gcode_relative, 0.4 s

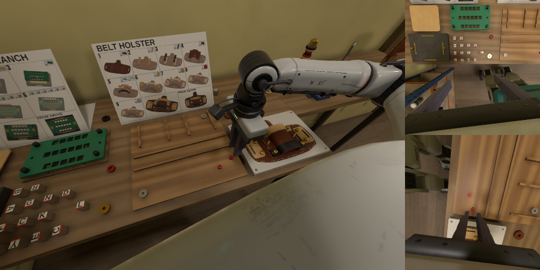R 335 -242 65, -1 -1 -100, 99 -13 0, 23. L 300 310 314, 0 0 -100, 0 -100 0, 128. Base. Head -25 52. Camera 138 -32 474, 56 -26 -79, -43 -90 0

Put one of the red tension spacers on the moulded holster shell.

T1 G91 G1 X0.4 Y3.5 Z-17.8
